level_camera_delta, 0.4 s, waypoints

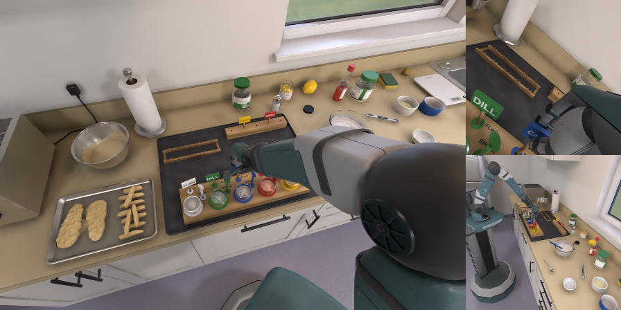R 16 630 395, -7 100 -2, -25 0 97, 2, tips 15 37 124, 24 52 125, 6 55 125. Base. Head 40 55. Camera 738, 0 82 58, 100 0 0

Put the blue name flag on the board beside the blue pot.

R502507502500500500498t503513496i498491497m500495498 B500500500
